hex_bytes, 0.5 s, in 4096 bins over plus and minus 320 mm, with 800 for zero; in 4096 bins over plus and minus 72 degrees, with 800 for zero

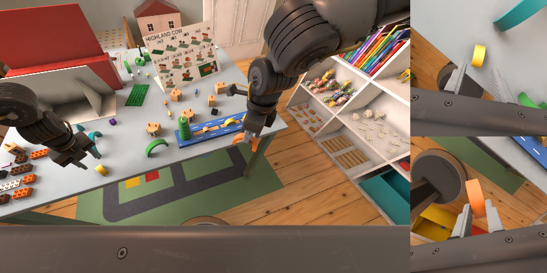R 133 390 277, 0 100 0, 40 0 92, 24. L -435 534 259, 0 100 0, 60 0 80, 43. Base. Head 0 55. Camera 623, 0 82 57, 100 0 0

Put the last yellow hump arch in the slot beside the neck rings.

800800800800800800FFF7EB7F895580080080F9CE800800800800800
